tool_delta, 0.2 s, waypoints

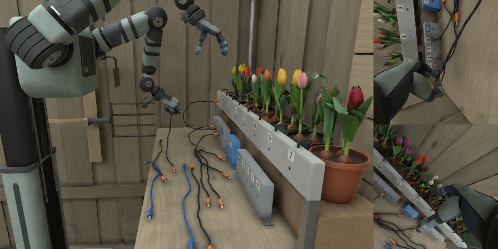R 88 -12 979, 0 100 0, 100 0 6, 81, tips 13 -10 103, 18 89 104, 3 90 105, -11 90 102. L -61 276 1228, 19 82 53, -94 1 34, 1, tips 15 -29 89, 16 -48 91, 5 -37 52, -9 -36 46. Base. Camera 1198, 0 26 97, 100 1 0

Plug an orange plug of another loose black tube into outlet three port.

R501500500500500500500 L485491477508502511499t503481490i504518487m500500500r500500500 B500500500
